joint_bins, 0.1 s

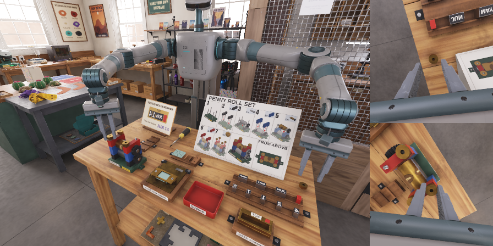R joints 86 3 -93 38 -90 85 -11, 796 -59 143, 0 0 -100, 73 -69 0, 26. L joints 82 74 -101 67 -85 71 -12, 535 719 73, 0 1 -100, -8 -100 -1, 48. Torso joints 811. Base. Camera 1173 557 538, -76 -46 -46, -51 86 -1

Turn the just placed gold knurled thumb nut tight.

128 128 128 128 128 128 170 0 128 128 128 128 128 128 128 95 128 128 128 128
